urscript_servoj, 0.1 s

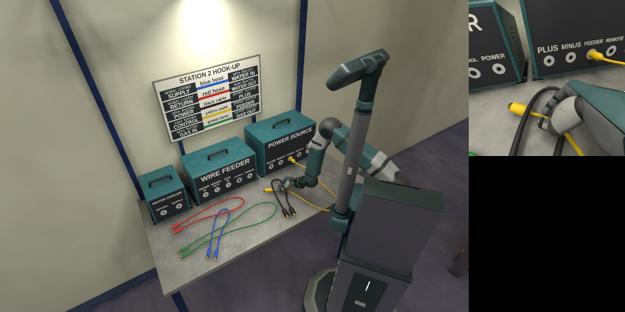R joints -71 55 121 -47 64, 201 529 869, -36 61 -71, 90 42 -10, 0, tips 16 37 122, 16 58 123, 6 44 72. Torso joints 722. Base. Camera -875 186 1977, 69 40 -59, 44 -89 -10
servoj([-1.2424, 0.9615, 2.1036, -0.8197, 1.1122])
rq_move(255)
set_thumb([0.016, 0.037, 0.122])
set_index([0.016, 0.058, 0.123])
set_middle([0.006, 0.044, 0.072])
set_torso([0.722])
set_base([0.000, 0.000, 0.0000])

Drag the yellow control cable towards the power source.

servoj([-1.2410, 0.9629, 2.1016, -0.8184, 1.1119])
rq_move(223)
set_thumb([0.015, 0.029, 0.124])
set_index([0.016, 0.067, 0.125])
set_middle([0.006, 0.044, 0.074])
set_base([0.000, 0.000, -0.0003])
